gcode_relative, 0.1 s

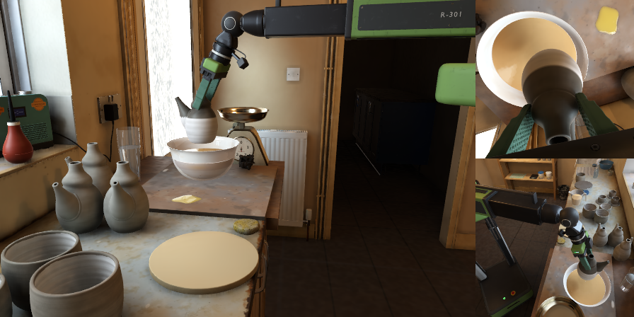R 712 486 266, 34 24 -91, -60 80 -1, 62. Camera -270 1058 388, 78 -57 -26, -59 -81 0

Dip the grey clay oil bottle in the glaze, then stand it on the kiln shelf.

G91 G1 X-20.0 Y12.3 Z-0.9 A0.2 B0.3 C1.9 S53.4
